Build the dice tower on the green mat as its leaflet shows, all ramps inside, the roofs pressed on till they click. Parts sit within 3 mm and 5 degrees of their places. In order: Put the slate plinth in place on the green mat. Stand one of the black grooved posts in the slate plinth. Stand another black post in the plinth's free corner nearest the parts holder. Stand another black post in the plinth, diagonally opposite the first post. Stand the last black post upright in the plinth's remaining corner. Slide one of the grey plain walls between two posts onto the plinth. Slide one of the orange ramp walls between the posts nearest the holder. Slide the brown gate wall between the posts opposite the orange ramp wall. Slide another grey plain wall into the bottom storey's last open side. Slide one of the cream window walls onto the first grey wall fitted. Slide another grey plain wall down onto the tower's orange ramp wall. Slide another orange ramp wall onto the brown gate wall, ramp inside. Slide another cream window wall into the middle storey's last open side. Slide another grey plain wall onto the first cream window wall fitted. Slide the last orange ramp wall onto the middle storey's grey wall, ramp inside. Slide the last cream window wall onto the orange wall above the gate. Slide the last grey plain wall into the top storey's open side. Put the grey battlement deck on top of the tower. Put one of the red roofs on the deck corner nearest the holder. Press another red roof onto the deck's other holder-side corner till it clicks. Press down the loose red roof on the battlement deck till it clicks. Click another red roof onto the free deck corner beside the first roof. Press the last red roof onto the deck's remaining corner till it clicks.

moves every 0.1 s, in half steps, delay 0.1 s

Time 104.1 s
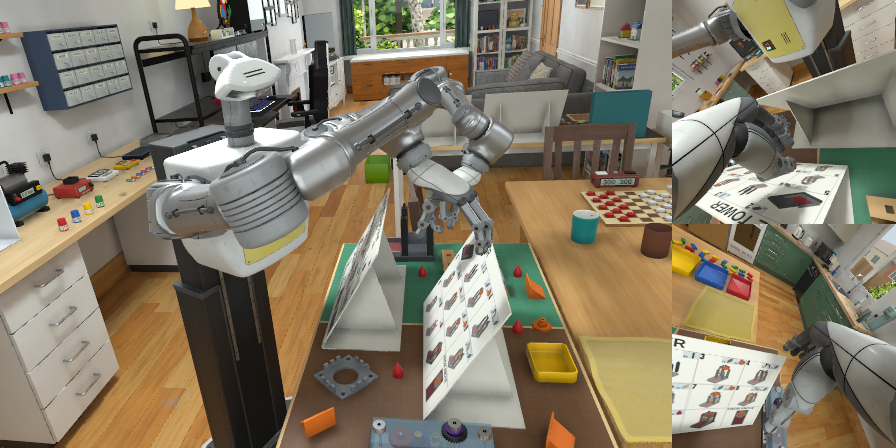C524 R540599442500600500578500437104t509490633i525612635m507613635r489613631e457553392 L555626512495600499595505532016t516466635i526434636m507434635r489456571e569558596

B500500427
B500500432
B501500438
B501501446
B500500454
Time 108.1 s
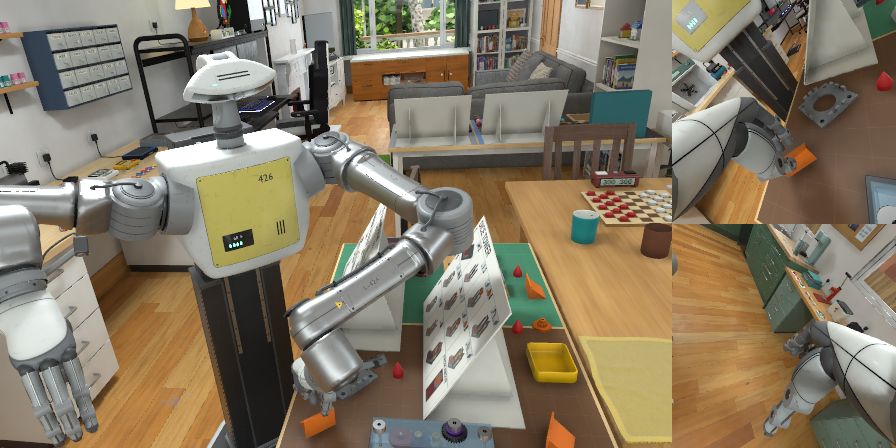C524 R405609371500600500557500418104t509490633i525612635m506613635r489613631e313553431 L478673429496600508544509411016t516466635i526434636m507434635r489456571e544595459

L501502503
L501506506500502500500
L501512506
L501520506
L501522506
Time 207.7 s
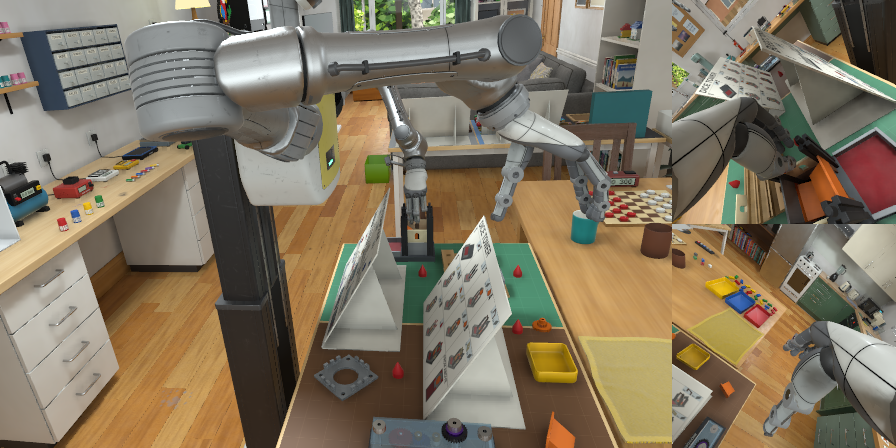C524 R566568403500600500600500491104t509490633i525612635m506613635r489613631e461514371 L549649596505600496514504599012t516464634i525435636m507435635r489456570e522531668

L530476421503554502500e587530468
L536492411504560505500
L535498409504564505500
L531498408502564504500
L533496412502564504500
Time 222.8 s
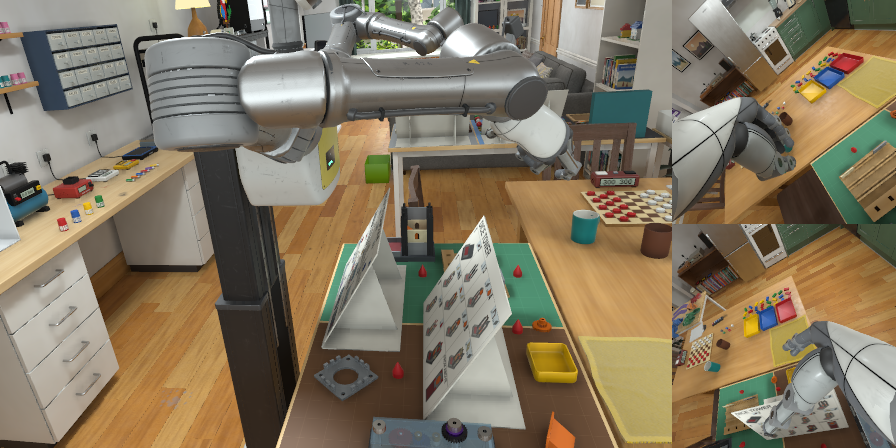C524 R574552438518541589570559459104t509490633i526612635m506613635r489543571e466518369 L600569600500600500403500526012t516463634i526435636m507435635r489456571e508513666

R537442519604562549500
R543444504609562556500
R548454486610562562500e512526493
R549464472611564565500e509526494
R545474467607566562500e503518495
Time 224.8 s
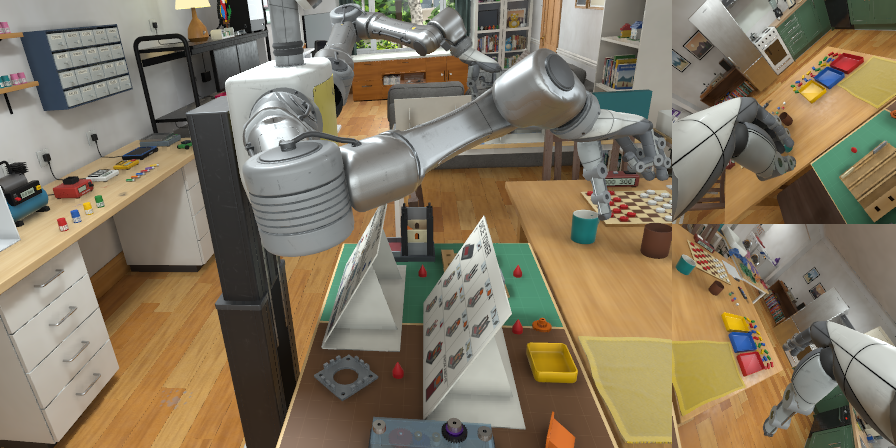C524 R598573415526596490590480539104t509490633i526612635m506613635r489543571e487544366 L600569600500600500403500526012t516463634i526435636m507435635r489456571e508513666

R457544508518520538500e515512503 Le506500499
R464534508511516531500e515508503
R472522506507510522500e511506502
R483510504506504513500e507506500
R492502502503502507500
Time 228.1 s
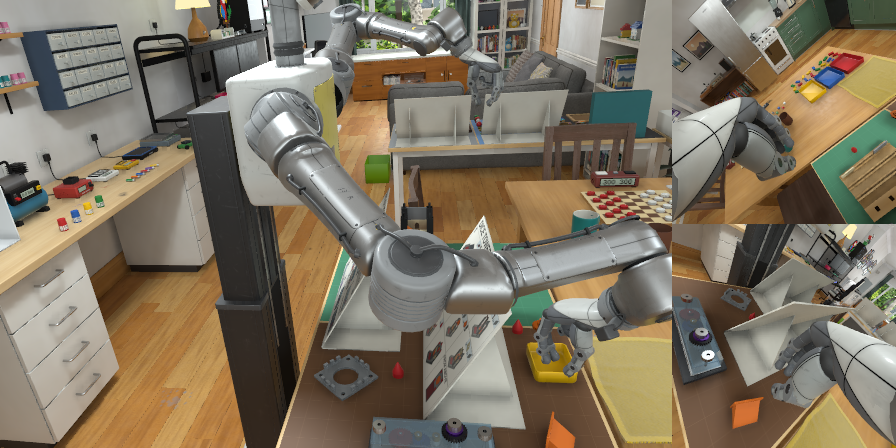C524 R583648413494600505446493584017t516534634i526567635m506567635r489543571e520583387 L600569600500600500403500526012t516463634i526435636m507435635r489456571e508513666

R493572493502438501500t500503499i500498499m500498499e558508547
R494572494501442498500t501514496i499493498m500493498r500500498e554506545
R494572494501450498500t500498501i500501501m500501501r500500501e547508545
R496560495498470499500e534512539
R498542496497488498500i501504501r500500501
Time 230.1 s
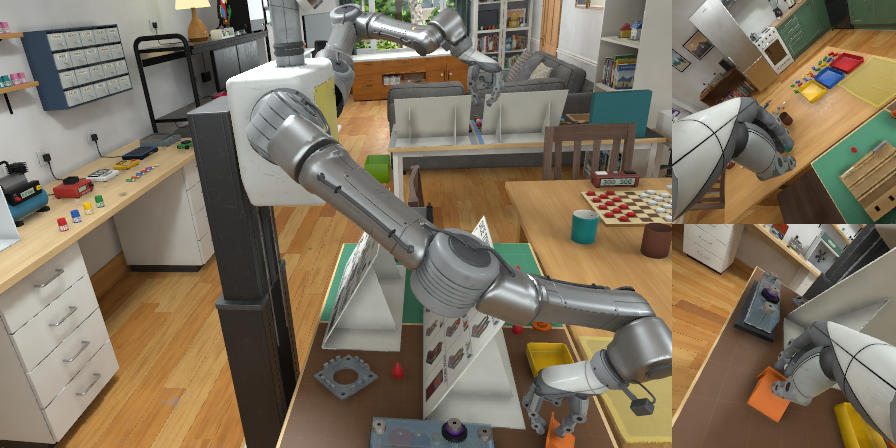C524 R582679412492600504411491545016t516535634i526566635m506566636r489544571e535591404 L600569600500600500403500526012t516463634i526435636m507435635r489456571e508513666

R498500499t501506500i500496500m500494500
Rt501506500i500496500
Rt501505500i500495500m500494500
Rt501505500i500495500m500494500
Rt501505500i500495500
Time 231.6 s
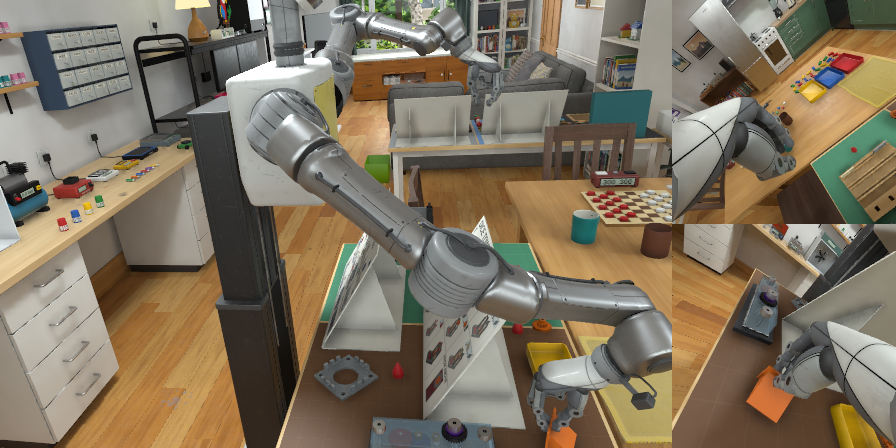C524 R582677411493600504411492545000t517543634i526559635m507557636r489544564e534590402 L600569600500600500403500526012t516463634i526435636m507435635r489456571e508513666

R497498501t501516494
Rt501516494r500501498
R497494501500502500500t501516494
R501476510500508500500t501516494r499501499
R506454523498518499500t501516494r499501499
R514436545496534500500t501516494
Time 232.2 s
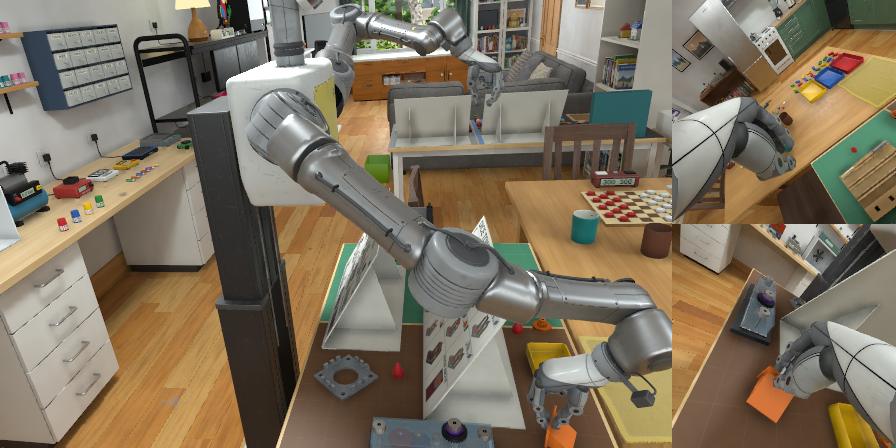C524 R583673413493600504413492549000t517543634i526559635m507557636r489546561e532588399 L600569600500600500403500526012t516463634i526435636m507435635r489456571e508513666

R521424566496550500500t501516494e491470473
R525418576498558499500t501516494
R528416578498562499500t501516494
R528416578498562499500t501516494
R527416580499562497500t501516494
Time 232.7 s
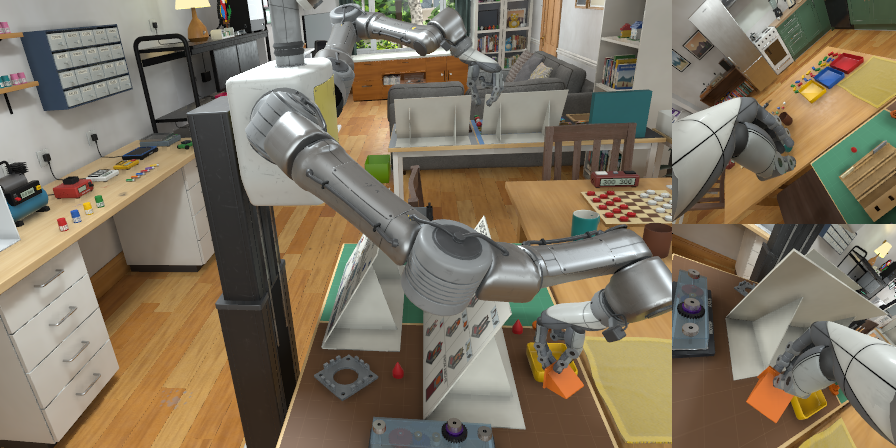C524 R590653432495600501446496584000t517543634i526559635m506557636r488546560e528581391 L600569600500600500403500526012t516463634i526435636m507435635r489456571e508513666

R527416580499562497500t501516494e488474478
R527416580499562497500t501516494e493470481
R527416580499560497500t501516494
R527416580500560496500t501516494
R527416580502562497500t501516494
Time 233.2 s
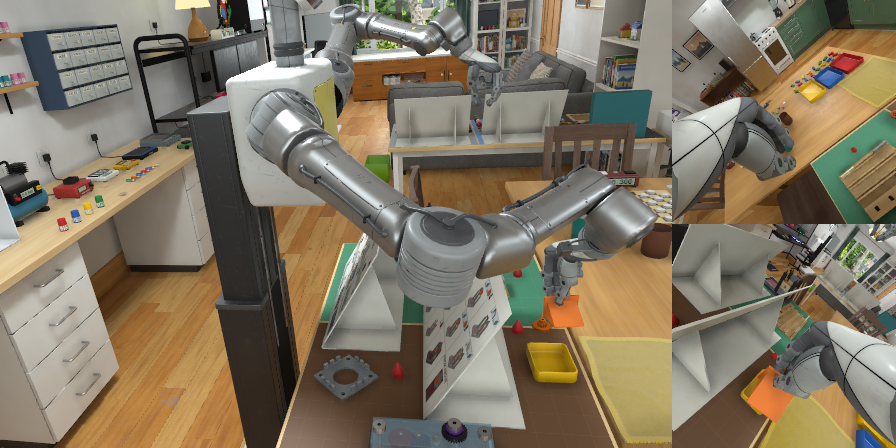C524 R598631453497600500499500600000t517543634i526559635m506557636r488546560e526573386 L600569600500600500403500526012t516463634i526435636m507435635r489456571e508513666

R527416580502562497500t501516494
R527416580500562496500t501516494
R527418580500560496500t501516494
R526422574502556494500t501516494
R523428567502552494500t501516494
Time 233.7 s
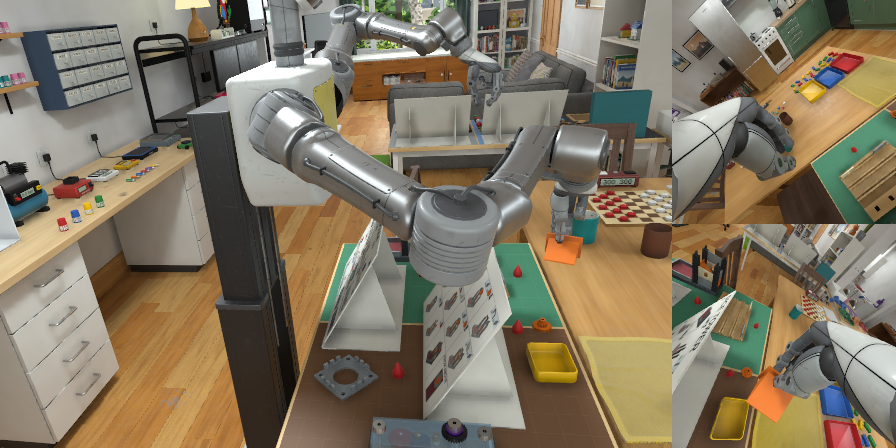C524 R606608474500600500553500585000t517543634i526559635m506557636r488546560e534567391 L600569600500600500403500526012t516463634i526435636m507435635r489456571e508513666

R515446550500538496500t501516494
R508466532502524497500t501516494m500492496
R503484514501512498500t501516494
R499494502t501516494
Rt501516494
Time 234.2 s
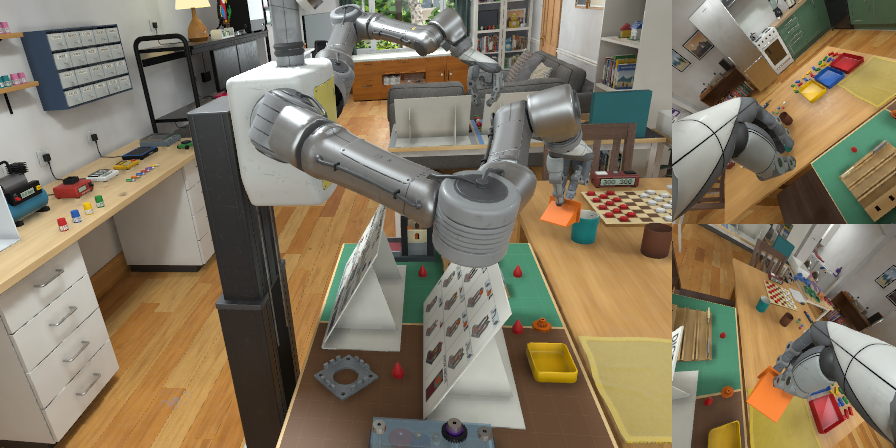C524 R610599484502600500573499568000t517543634i526559635m508557636r488546560e540566396 L600569600500600500403500526012t516463634i526435636m507435635r489456571e508513666

Rt501516494
Rt501516494
Rt501516494 B495504500
Rt501516494 B486510500
Rt501516494 B475517500
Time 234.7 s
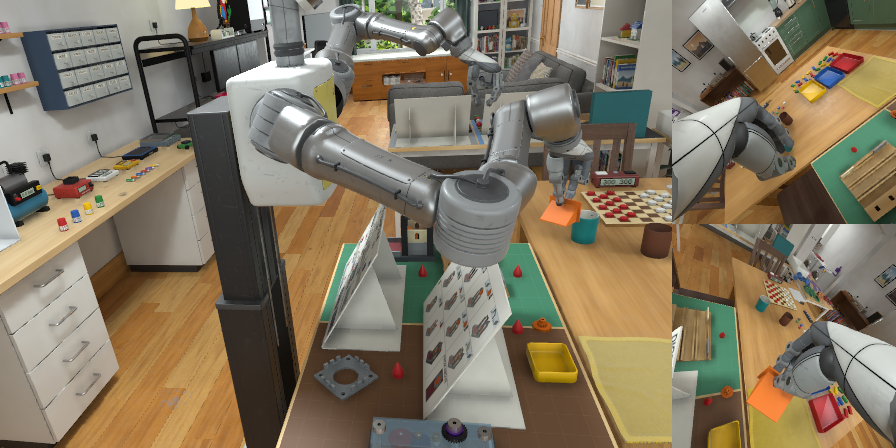C524 R609599485502600501573498568000t517543634i526559635m508557636r488546560e537566398 L600569601500600500403500526012t516463634i526435636m507435635r489456571e505513669

Rt501516494 B466523500
Rt501516494 B459529500
Rt501516494 B453533501
Rt501516494 B449536501
Rt501516494 B448537500
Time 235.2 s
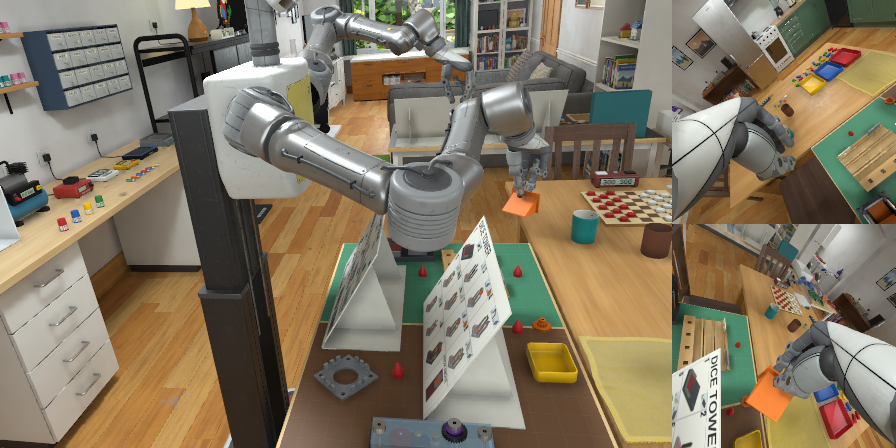C524 R589598504502600500573498569000t517543634i526559635m508557636r488546560e518566418 L580569620500600500403500526012t516463634i526435636m507435635r489456571e485513688

Rt501516494 B448536500
Rt501516494 B450534500
Rt501516494 B454532500
Rt501516494 B460528500
Rt501516494 B469522501
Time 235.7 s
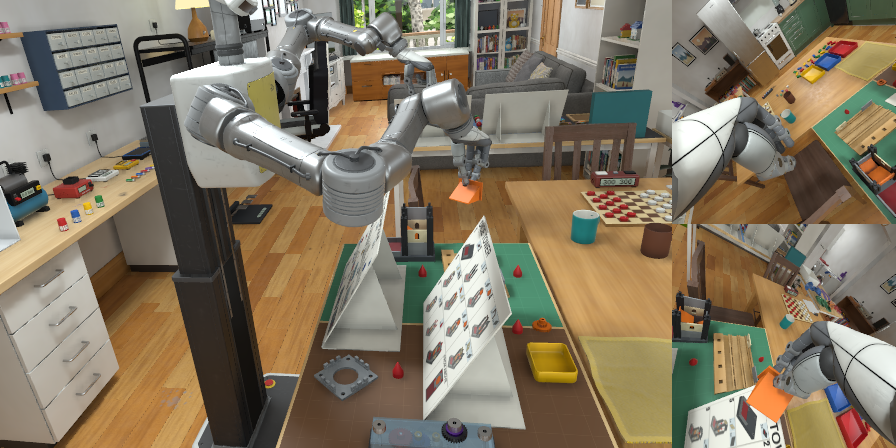C524 R566598527502600500573498569000t517543634i526559635m508557636r488546560e495566439 L557569643500600500403500526012t516463634i526435636m507435635r489456571e464513710

Rt501516494 B478515501
Rt501516494 B488508500
Rt501516494 B495506500
Rt501516494 B495513500
Rt501516494 B490526500
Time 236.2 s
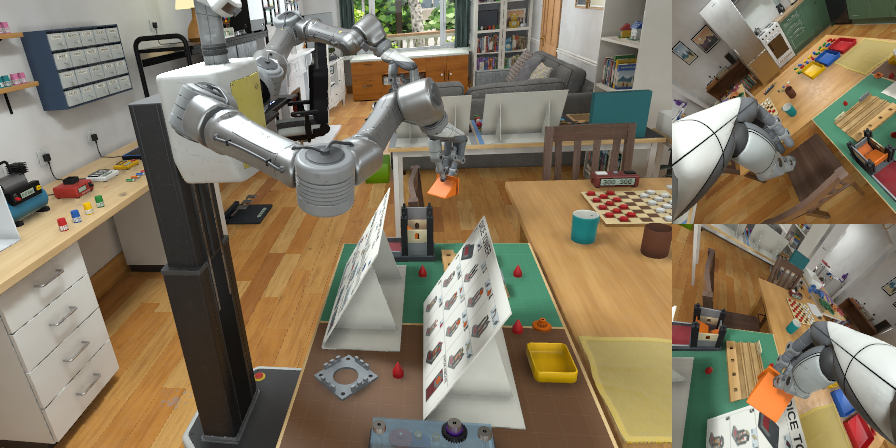C524 R560599534502600501573498569000t517543634i526559635m508557636r488546560e490566447 L550569650500600500403500526012t516463634i526435636m507435635r489456571e458513718

Rt501516494 B484538500
Rt501516494 B480547500
Rt502516494 B478552501
Rt502516494 B478552501
Rt502516494 B480548500
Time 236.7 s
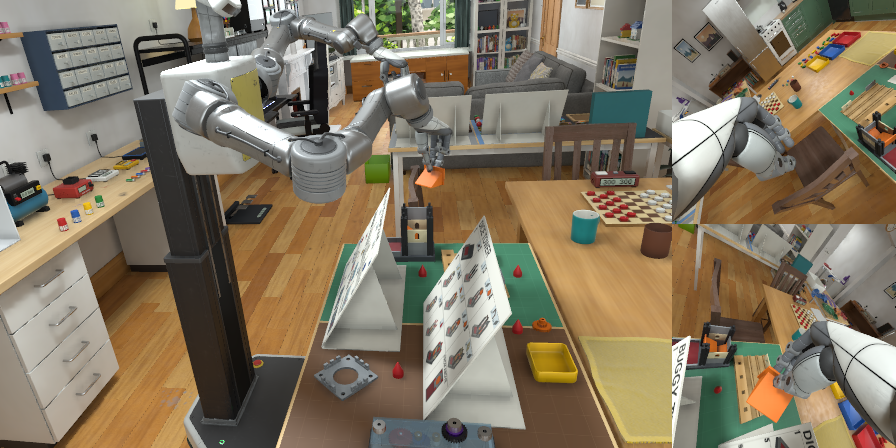C524 R553598560502600500572498569000t517543634i526559635m508557636r488546560e484566474 L543569677500600500403501525012t516463634i526435636m507435635r489456571e450513744

Rt502516494 B484540500
Rt502516494 B488529500
Rt502516494 B494515500
Rt502516494
Rt502516494
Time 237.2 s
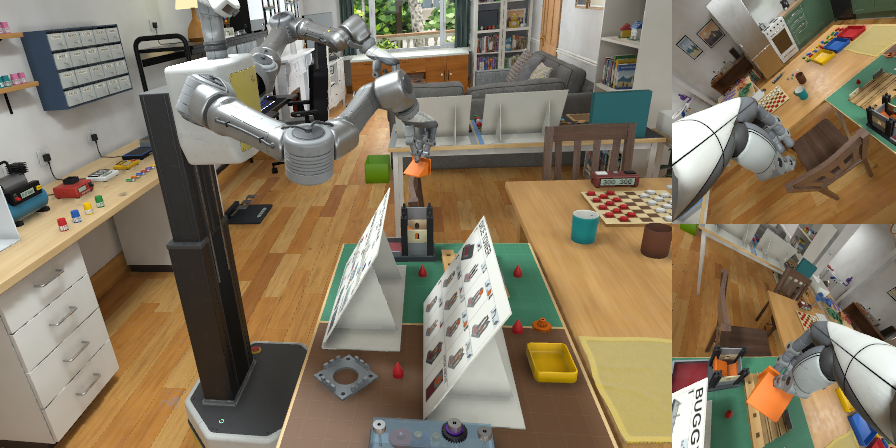C524 R550598577502600500573499569000t517543634i526559635m508557636r488546560e480566487 L540569693500600499403500525012t516463634i526435636m507435635r489456571e449513758

Rt502516494
Rt502516494
hold
hold
hold
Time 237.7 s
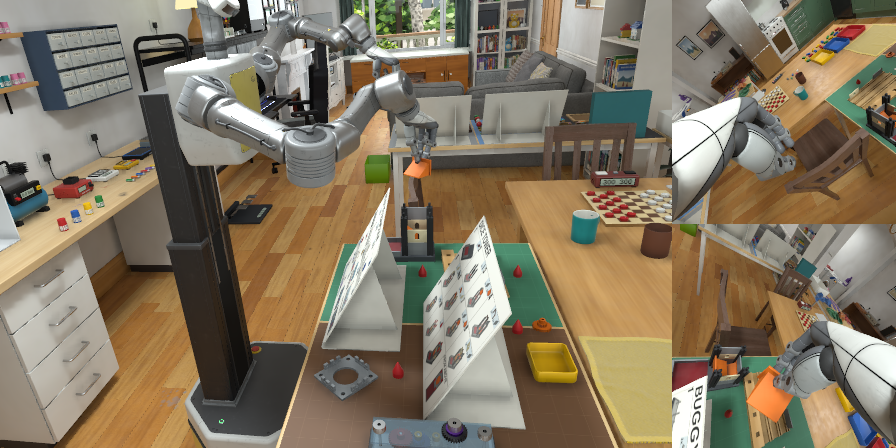C524 R550599576502600500573498569000t517543634i526559635m508557636r488546560e481566487 L540569692500600500403500525012t516463634i526435636m507435635r489456571e447513758

hold
R499502497500502500500
R504514512500512500500
R508528532501524498500
R515548550499536497500
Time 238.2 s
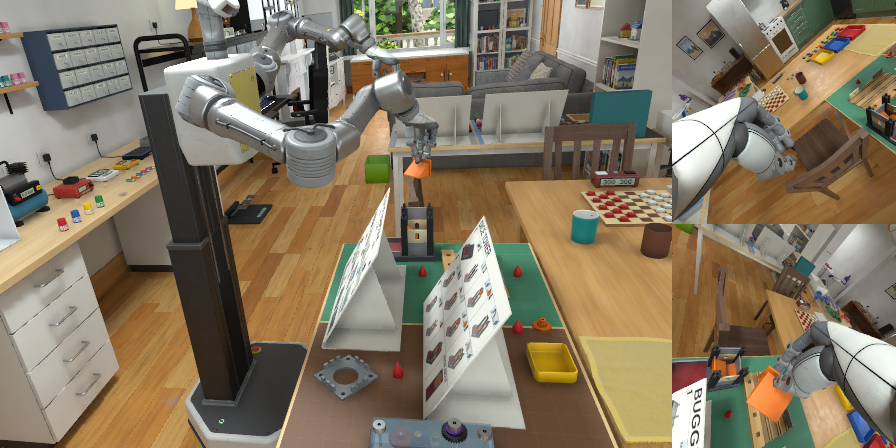C524 R551601578502600500577498564000t517543634i526559635m508557636r488546560e483570491 L540569692500600500403500526012t516463634i526435636m507435635r489456571e448513758

R519564562499546497500
R524570570500554496500
R524572573502556494500
R523574572502556494500
R522572569502554494500
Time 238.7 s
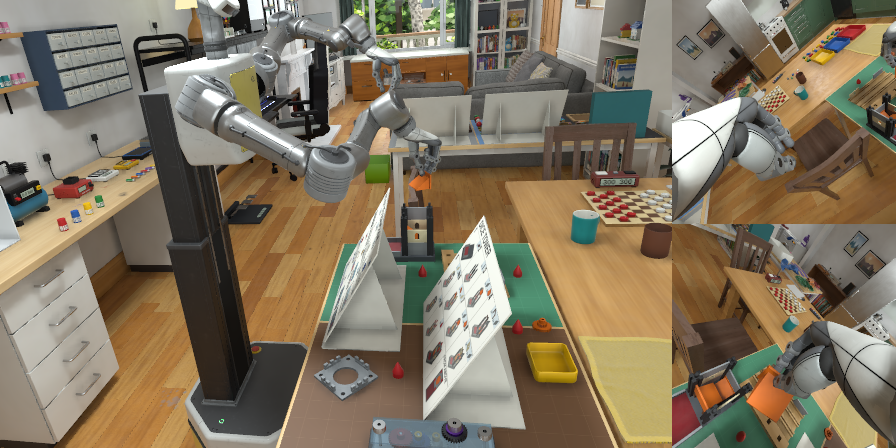C524 R558619596504600500597496524000t517543634i526559635m508557636r488546560e490589515 L540569692500600500403500525012t516463634i526435636m507435635r489456571e448513758

R518566557500544496500
R512560541500532496500
R506550520500518496500e499522542
R500538504
R497518498
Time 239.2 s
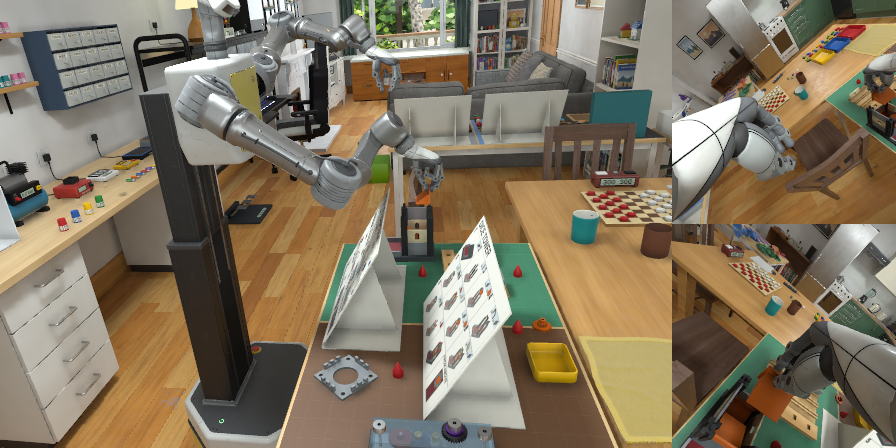C524 R562635607506600499600494494000t517543634i526559635m508557636r488546560e491598531 L540569692500600500403500525012t516463634i526435636m507435635r489456571e448513758

hold
hold
R498498499
hold
R498502499500502500500
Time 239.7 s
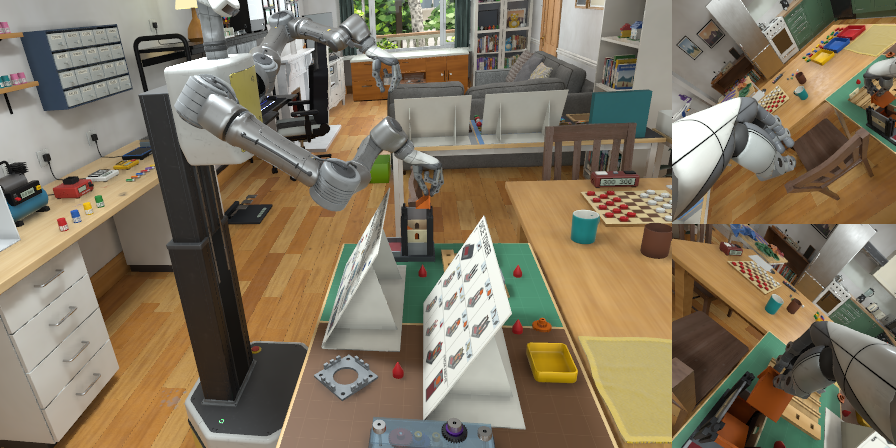C524 R562637607507600499600493494000t517543634i526559635m508557636r488546560e491598531 L540569692500600500403500526012t516463634i526435636m507435635r489456571e448513758

R500504500
R499510502
R497514501
R498520499
R498522499
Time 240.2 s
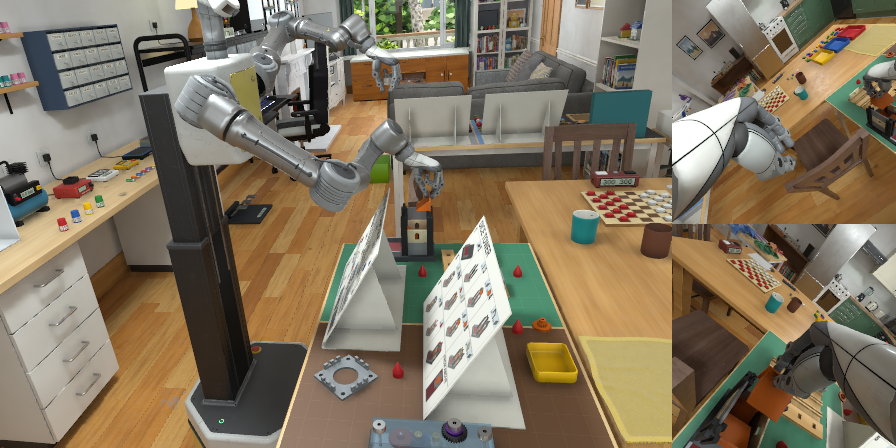C524 R563639608506600499600494493000t517543634i526559635m508557636r488546560e490600532 L540569692500600500403500526012t516463634i526435636m507435635r489456571e448513758

R497520498
R496514500
R497506498
hold
R498498499
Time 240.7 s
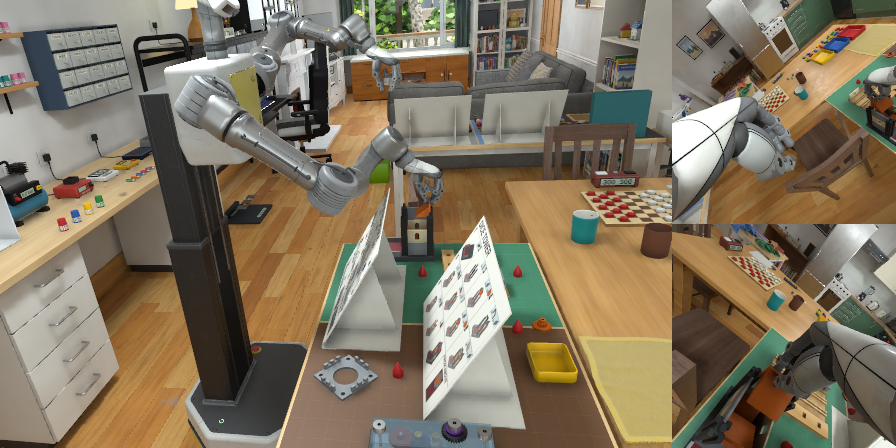C524 R562644607506600499600494493000t517543634i526559635m508557636r488546560e489601532 L540569692500600500403500526012t516463634i526435636m507435635r489456571e448513758

hold
R498500499
R497516498
R497532498
R497534498
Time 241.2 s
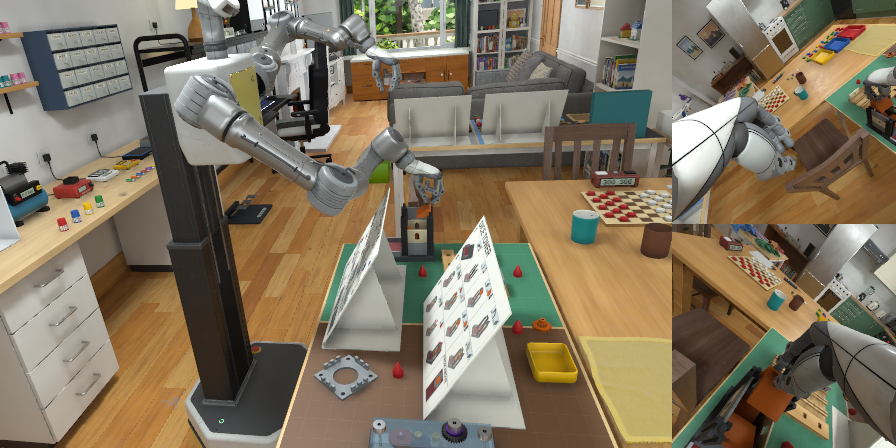C524 R562647608506600499600494493000t517543634i526559635m508557636r488546560e488603533 L540569692500600500403500526012t516463634i526435636m507435635r489456571e448513758

R497528498e498506506
R497520498
R498512499
R498506499
R498500496500502500500t503512496i498495498m499493497
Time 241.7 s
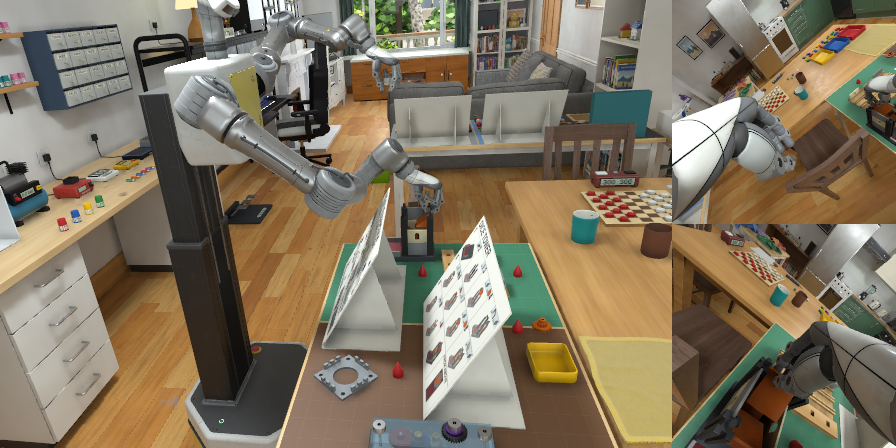C524 R562653608506600499600494493000t517543634i526559635m508557636r488546560e487604533 L540569692500600500403500526012t516463634i526435636m507435635r489456571e448513758

Rt501504499i499498499m499498499
R498498499500500500500t500499500i501500500m500501500
R498498499i501501500
Ri500501500m500501500
Rt500500499i500501500
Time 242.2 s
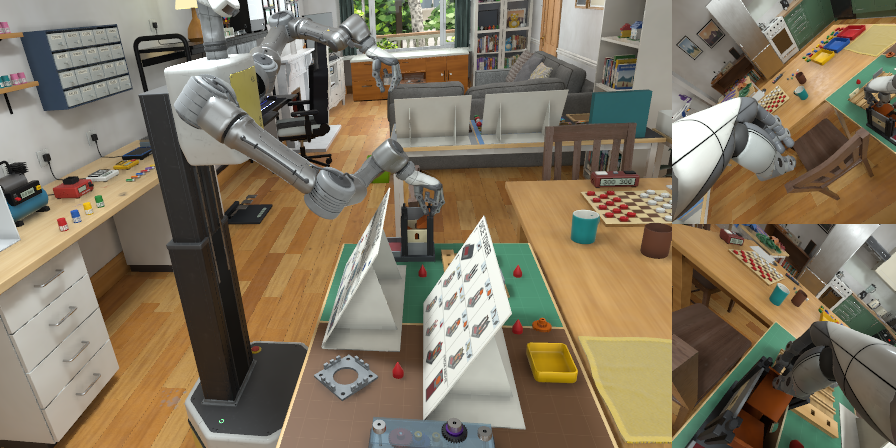C524 R563653608506600499600494492003t517541635i527560635m508559636r488546560e487605534 L540569692500600500403500526012t516463634i526435636m507435635r489456571e448513758

Rt500497500i500503500m500503500
Rt499494500i500505500m500507499r500499503
Rt499495500i499504500m500505499r500499506
Rt500498500i499501500
R497494498r501499506
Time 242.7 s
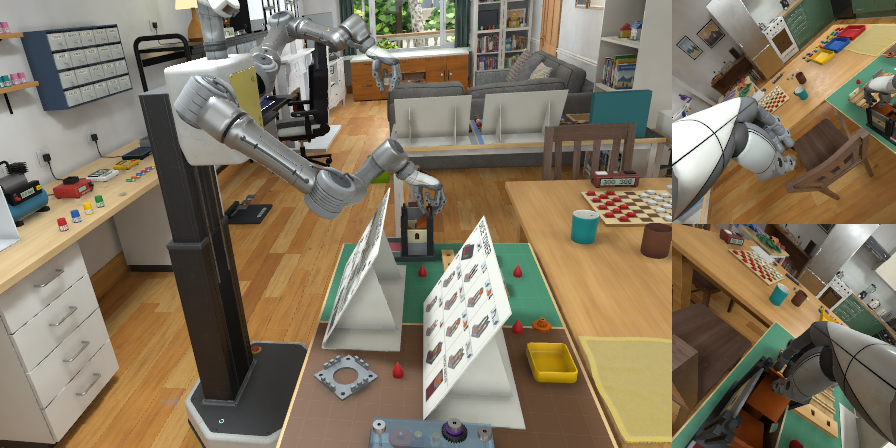C524 R563653608506600499600494492013t516536634i526565635m507565635r488545564e487605534 L540569692500600500403500526012t516463634i526435636m507435635r489456571e448513758

R497474498r501499505
R497454493500496500500r500499504
R490444472499480502500r500499502
R481444445499462502500e500458412
R477456428501452503500e488452390
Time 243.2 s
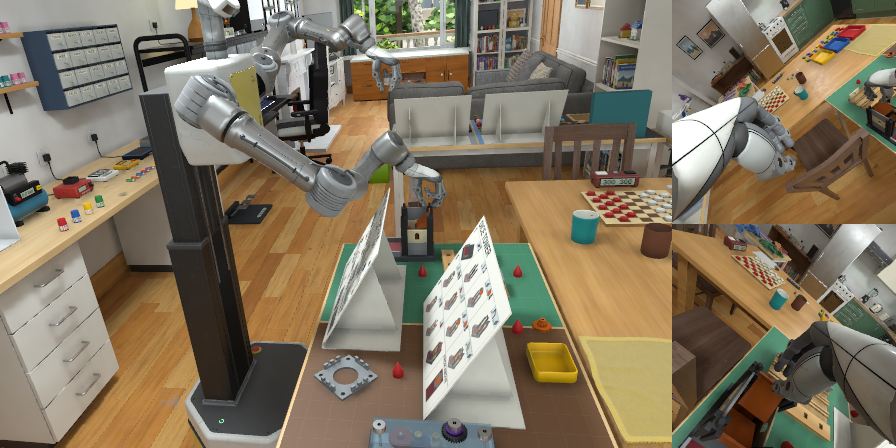C524 R561644604506600499600494502012t516536634i526565635m507565635r489544571e487599523 L540569692500600500403500526012t516463634i526435636m507435635r489456571e448513758

R476472420500446504500e479448389
R474484419500444504500e473446392
R475492422502446504500e470442402
R476496430502450504500
R480498439502458504500
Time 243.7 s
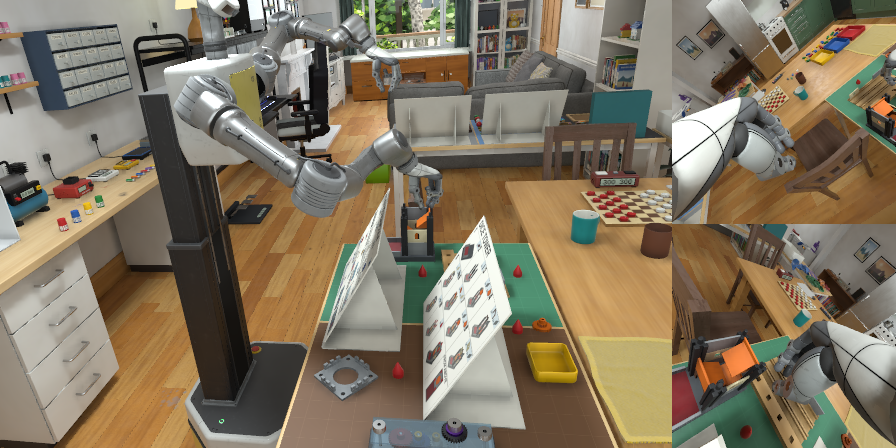C524 R555638583504600500587497549012t516536634i526565635m507565635r489543571e480585495 L540569692500600500403500526012t516463634i526435636m507435635r489456571e448513758

R486498455502470501500
R491498473502482501500
R494500487
hold
R497498498500498500500
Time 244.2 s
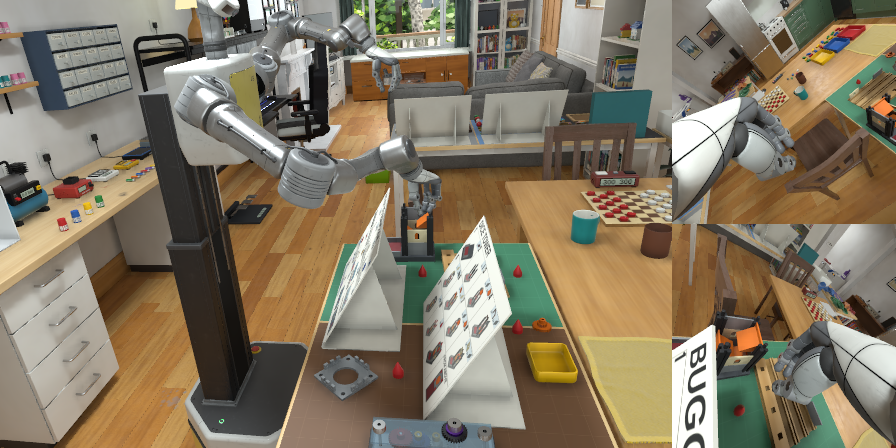C524 R553638575503600502576497565012t516536634i526565635m507565635r489543571e477579489 L540569692500600500403500525012t516463634i526435636m507435635r489456571e448513758

hold
hold
hold
hold
B500499503
B502494510
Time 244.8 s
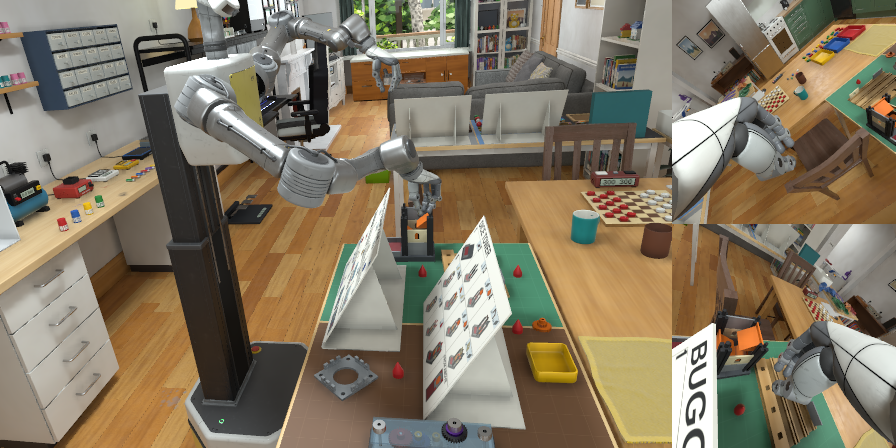C524 R553638576503600502575497566012t516536634i526565635m507565635r489543571e478578489 L540569692500600500403500525012t516463634i526435636m507435635r489456571e447513758

B504487520
B507480531
B509474541
B511468550
B513462558
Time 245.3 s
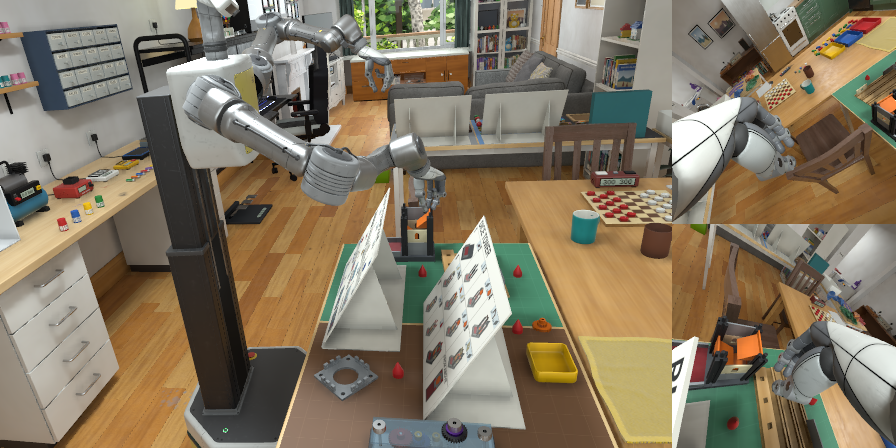C524 R559638583502600502566497575012t516536634i526565635m507565635r489543571e495578487 L531569697500600500401500513012t516463634i526435636m507435635r489456571e431513750

B516458565
B517455571
B518453575
B519451578
B519450579
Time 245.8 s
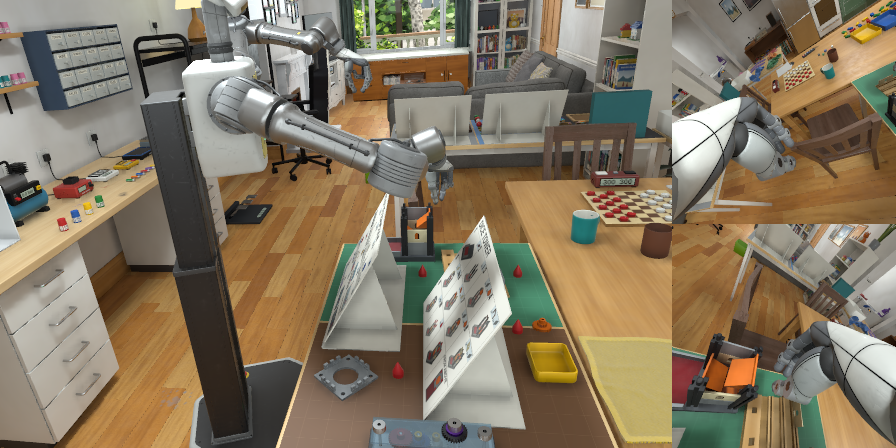C524 R568638601502600503543497590012t516536634i526565635m507565635r489543571e533578492 L511569704500600500401500486012t516463634i526435636m507435635r489456571e401513728

B519449579
B519450578
B518453574
B516456570
B515460564
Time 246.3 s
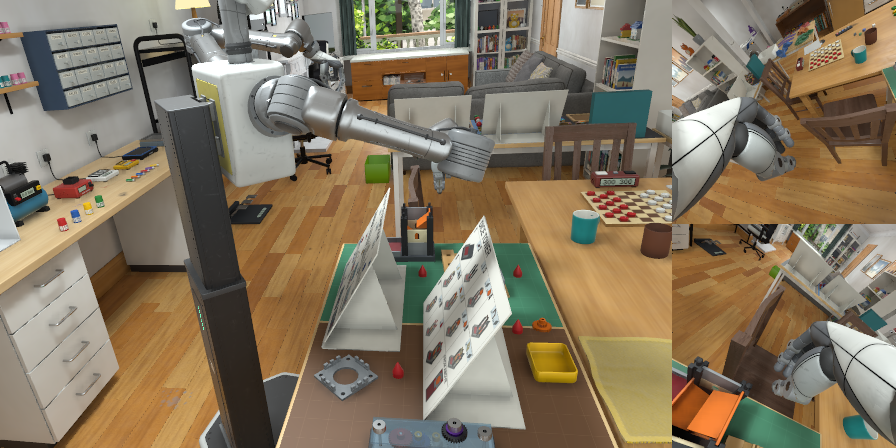C524 R573638622501600503516497599012t516536634i526565635m507565635r489543571e570578508 L489569704500600500409500458012t516463634i526435636m507435635r489456571e376513696

R497498501 B513464556
B511469548
B509475539
B506482529
B503489517
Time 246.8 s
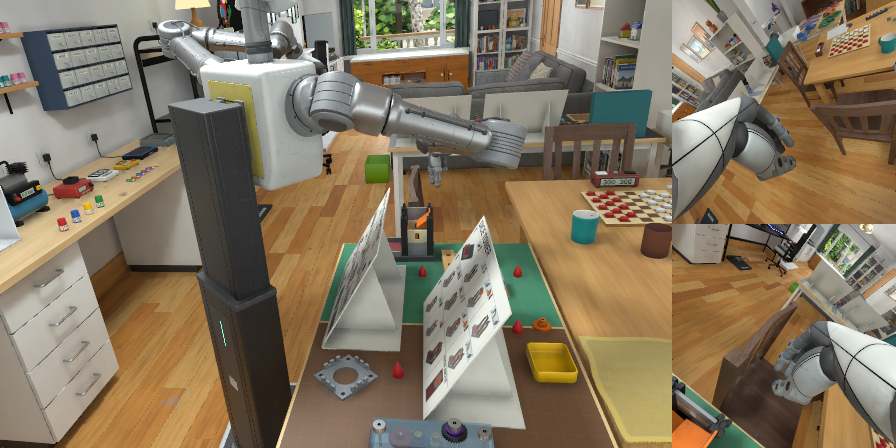C524 R573639635500600503499497600012t516536634i526565635m507565635r489543571e589578522 L476569702500600500418500443012t516463634i526435636m507435635r489456571e366513675

B502495507
hold
hold
hold
hold
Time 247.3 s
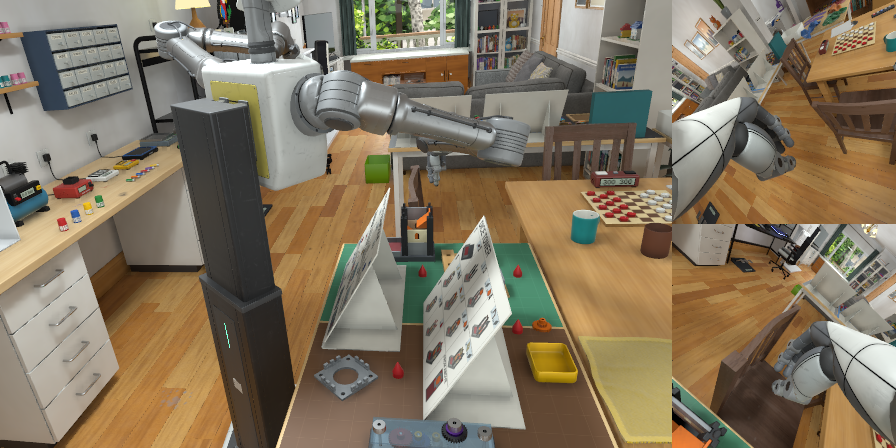C524 R572638637500600503498497600012t516536634i526565635m507565635r489543571e590578523 L475569702500600500418500442012t516463634i526435636m507435635r489456571e365513673

hold
R510506480500486500500
R522516462499472502500
R536526445499456502500
R547534431499446502500
